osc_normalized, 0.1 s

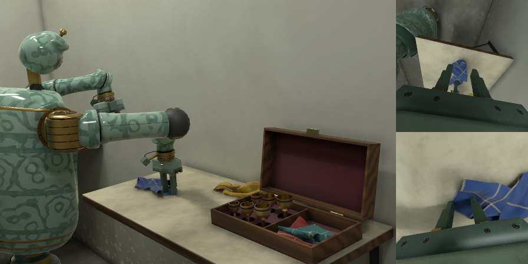R 506 -58 14, 2 1 -100, -17 99 1, 35. L 469 254 208, 5 -24 -97, 100 3 4, 39. Base. Camera -373 -1504 586, 57 80 -21, 80 -59 -8

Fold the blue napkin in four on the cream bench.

[0.005, 0.000, -0.006, 0.000, 0.000, 0.000, 0.39, 0.000, 0.000, 0.000, 0.000, 0.000, 0.000, 0.29, 0.000, 0.000, 0.000]
